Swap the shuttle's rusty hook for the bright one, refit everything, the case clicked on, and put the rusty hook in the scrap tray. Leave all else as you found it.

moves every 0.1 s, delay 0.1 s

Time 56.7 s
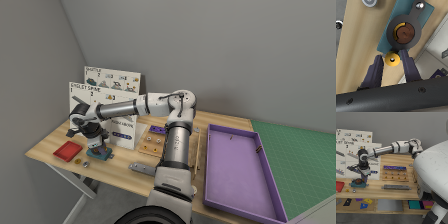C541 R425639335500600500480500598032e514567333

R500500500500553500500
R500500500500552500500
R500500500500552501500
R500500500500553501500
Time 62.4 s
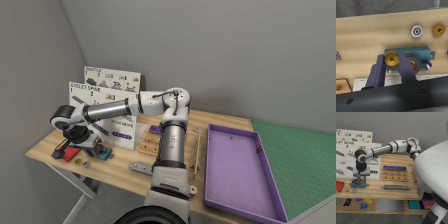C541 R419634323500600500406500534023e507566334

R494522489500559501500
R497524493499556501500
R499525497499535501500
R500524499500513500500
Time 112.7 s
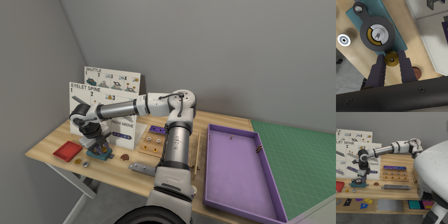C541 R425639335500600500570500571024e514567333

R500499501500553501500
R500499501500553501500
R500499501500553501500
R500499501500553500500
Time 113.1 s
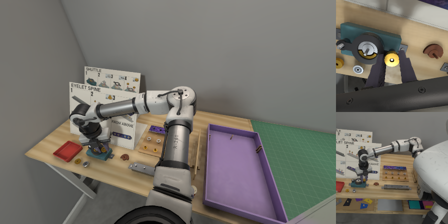C541 R425639335500600500600500500024e513564333

R500499501500552500500e499495499
R500499501500552501500
R500499501500553501500
R500499501501550501510
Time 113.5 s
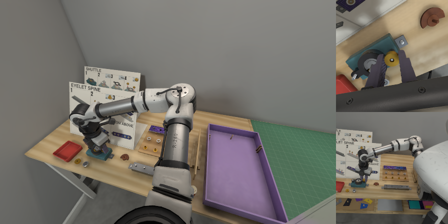C541 R425639335500600499571500430024e513561332

R500499501501531500508
R500499501500511500500
hold
hold
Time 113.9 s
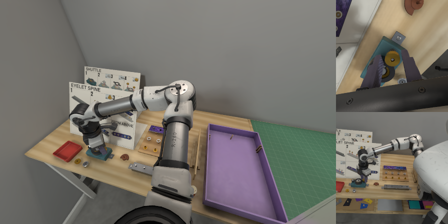C541 R425639335500600500549500413032e512559332

hold
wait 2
R500500500500478500500
R500500500500457500500
R500501500500448500500
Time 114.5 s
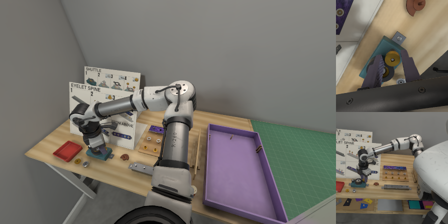C541 R425639335500600500567500426032e513561332

R500500499501447499500
R500500499501447499500
R500500500500448500500
R500500501500448500500
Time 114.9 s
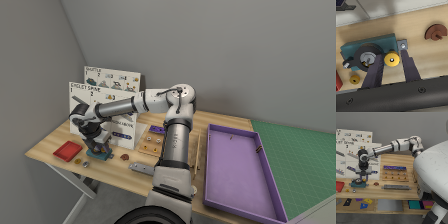C541 R425639335500600500600500495032e513564333

R500500500500447499500
R500500499500447499500e500511502
R500500500500447500500
R500501500500448500500
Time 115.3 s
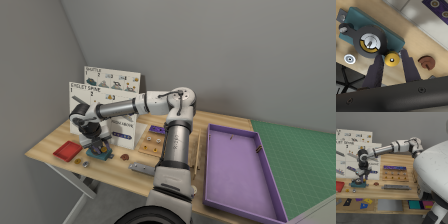C541 R425639335500600500574500567032e514568333

R500500500500448499500
R500500500500447499500
R500500500500447500500
R500500500500447500500
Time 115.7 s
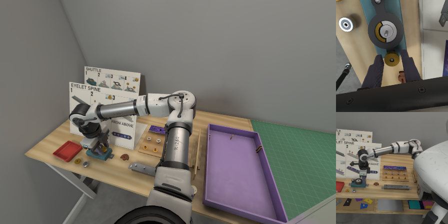C541 R425639335500600500506500600032e514570334

R500500500500447500500
R500500500500448499500
R500500500500448499500
R500500500500447500500
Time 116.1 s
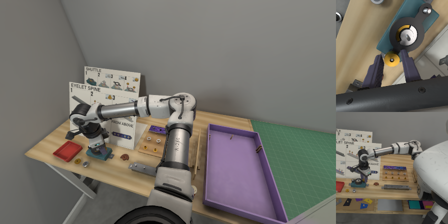C541 R425639335500600500434500575032e514572334

R500500500500447500500
R500500500500447499500
R500500500500447499500
R500500500500448500500
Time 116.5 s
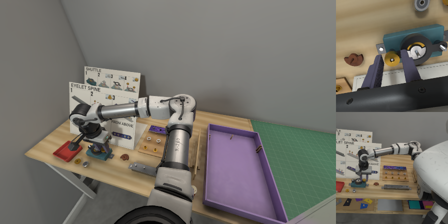C541 R425639335500600500400500505032e514573334

R500500500500451500500
R500500500500469500500
R500500500500489500500e501503500
hold
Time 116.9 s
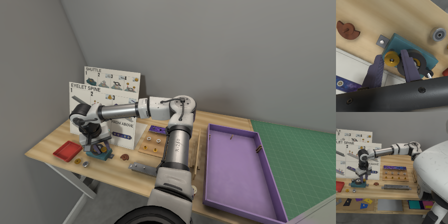C541 R425639335499600500413499451032e515574334

R500500500500500500468
R500500500
hold
hold
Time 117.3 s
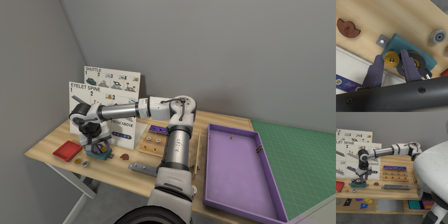C541 R425638335499600500413499451032e515574334

hold
hold
R500500500500504500500
R500500500500522500500
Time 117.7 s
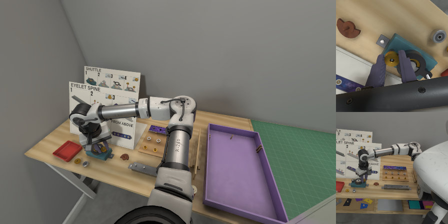C541 R425638335499600500412499453024e515574334

R500500500500541500500
R500500500500550500500
R500500500500552500500
R500500500500552501500e500499500
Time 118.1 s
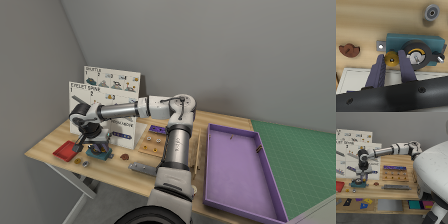C541 R425639335500600500402500518024e514572334

R500500500500552501500
R500500500500552501500
R500500500500553501500
R500500500500553501500
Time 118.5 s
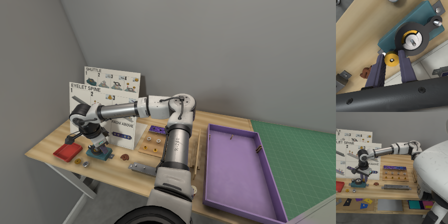C541 R425639335500600500443500582024e514572334

R500500500500552501500
R500500500501552501500
R500500500501552500500
R500500500500552500500
